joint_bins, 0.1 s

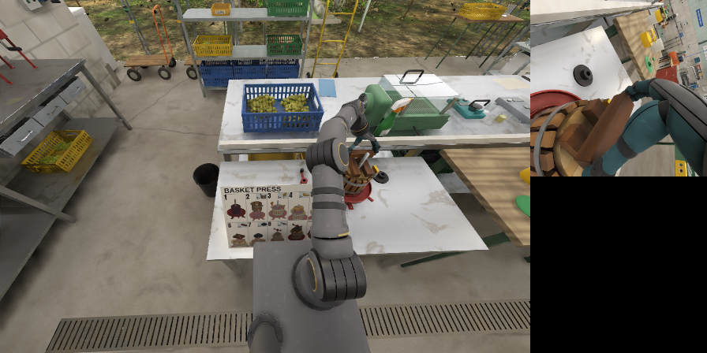R joints -3 62 -50 56 3 69 60, 525 -285 239, -26 1 -97, -1 -100 0, 81, tips 13 -20 98, 18 94 101, 4 93 103. Torso joints 585. Base. Camera 13 156 807, 58 -2 -82, -4 -100 0

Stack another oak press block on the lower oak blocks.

126 128 128 133 127 123 129 255 128 128 128 128 128 128 128 128 128 128 128 128 128
